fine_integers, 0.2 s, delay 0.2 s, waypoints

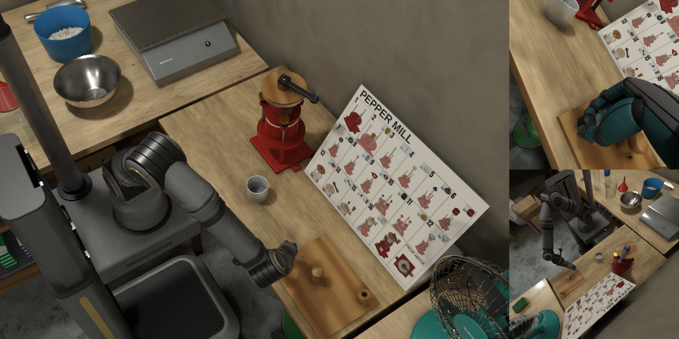R 285 -310 27, 0 0 -100, 91 42 0, 13, tips 12 25 104, 18 51 105, 4 49 105. Base. Camera -64 -731 1183, 31 49 -81, 85 -53 0
28472,-30963,2697,16844,26499,22,1282,1244,2465,10421,1762,5109,10514,353,4906,10510,0,0,0

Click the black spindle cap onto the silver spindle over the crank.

31710,-28218,9145,14747,27693,35,0,1346,3368,10217,1705,4425,10315,352,4498,10315,53,43,1
